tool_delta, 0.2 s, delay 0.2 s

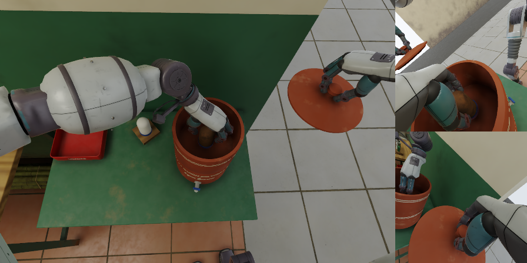R 403 496 359, -4 100 5, -66 -6 75, 19, tips 22 37 153, 30 77 154, 7 75 154. L 58 648 289, 0 100 1, -97 0 25, 57, tips 21 -19 153, 30 -97 155, 6 -97 155. Camera 925, 4 91 42, 100 -4 0

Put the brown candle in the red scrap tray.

R500500498500500500485t501515496i500490497m500495498 L500499501500501592500t500500500i500500500
